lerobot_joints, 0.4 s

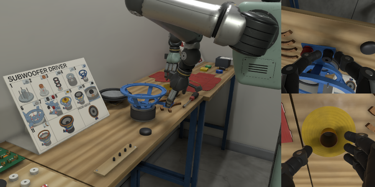R joints 105 56 -117 94 -76 8 37, 531 -386 964, -1 0 -100, 0 100 0, 57, tips 0 -38 145, 23 37 147, 0 36 147, -23 36 147. L joints 106 11 -114 136 -68 -25 125, 382 17 965, 34 -13 -93, -2 99 -15, 21, tips 0 20 145, 23 -103 129, 0 -19 147, -23 -102 130. Torso joints 784. Base. Camera -16 1076 1380, 43 -84 -32, -88 -47 3
{"right_j1.pos": 105.1, "right_j2.pos": 55.9, "right_j3.pos": -116.7, "right_j4.pos": 94.0, "right_j5.pos": -75.8, "right_j6.pos": 7.8, "right_j7.pos": 37.0, "right_grip.pos": 45, "right_thumb_x.pos": 0.0, "right_thumb_y.pos": -38.1, "right_thumb_z.pos": 145.2, "right_index_x.pos": 23.0, "right_index_y.pos": 36.5, "right_index_z.pos": 146.8, "right_middle_x.pos": 0.0, "right_middle_y.pos": 36.1, "right_middle_z.pos": 146.8, "right_ring_x.pos": -23.0, "right_ring_y.pos": 36.2, "right_ring_z.pos": 146.7, "left_j1.pos": 105.9, "left_j2.pos": 11.0, "left_j3.pos": -113.6, "left_j4.pos": 135.7, "left_j5.pos": -68.5, "left_j6.pos": -24.6, "left_j7.pos": 124.6, "left_grip.pos": 17, "left_thumb_x.pos": 0.0, "left_thumb_y.pos": 20.0, "left_thumb_z.pos": 145.0, "left_index_x.pos": 23.0, "left_index_y.pos": -102.8, "left_index_z.pos": 128.8, "left_middle_x.pos": 0.0, "left_middle_y.pos": -19.2, "left_middle_z.pos": 147.1, "left_ring_x.pos": -23.0, "left_ring_y.pos": -102.0, "left_ring_z.pos": 129.5, "t1.pos": 784.3, "forward.pos": 0.0, "left.pos": 0.0, "turn_left.pos": 0.0}

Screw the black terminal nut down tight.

{"right_j1.pos": 105.0, "right_j2.pos": 55.8, "right_j3.pos": -116.7, "right_j4.pos": 93.9, "right_j5.pos": -75.7, "right_j6.pos": 7.8, "right_j7.pos": 36.9, "right_grip.pos": 45, "right_thumb_x.pos": 0.0, "right_thumb_y.pos": -37.7, "right_thumb_z.pos": 145.2, "right_index_x.pos": 23.0, "right_index_y.pos": 36.4, "right_index_z.pos": 146.8, "right_middle_x.pos": 0.0, "right_middle_y.pos": 36.5, "right_middle_z.pos": 146.8, "right_ring_x.pos": -23.0, "right_ring_y.pos": 36.6, "right_ring_z.pos": 146.7, "left_j1.pos": 106.5, "left_j2.pos": 11.4, "left_j3.pos": -113.8, "left_j4.pos": 133.7, "left_j5.pos": -67.1, "left_j6.pos": -23.4, "left_j7.pos": 122.0, "left_grip.pos": 16, "left_thumb_x.pos": 0.0, "left_thumb_y.pos": 19.1, "left_thumb_z.pos": 145.2, "left_index_x.pos": 23.0, "left_index_y.pos": -102.1, "left_index_z.pos": 128.7, "left_middle_x.pos": 0.0, "left_middle_y.pos": -18.5, "left_middle_z.pos": 146.7, "left_ring_x.pos": -23.0, "left_ring_y.pos": -102.4, "left_ring_z.pos": 129.1, "t1.pos": 784.6, "forward.pos": -0.2, "left.pos": 0.0, "turn_left.pos": 0.0}
